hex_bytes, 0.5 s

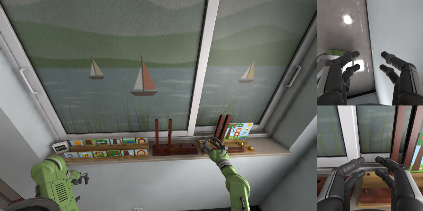R 318 499 496, -5 0 100, 100 0 5, 24, tips 18 -20 147, 18 20 147, -18 20 147, -18 -20 146. L -424 655 301, 2 98 17, 8 -17 98, 50, tips 18 33 146, 18 -33 147, -18 -33 147, -18 33 147. Base. Camera 1495, 0 45 89, 100 0 0

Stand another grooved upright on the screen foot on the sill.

808B3D870800800800CEE8008008008008008008008008008008008007FB8027FE8008008009A4800800800800800800800800800800800800800800800
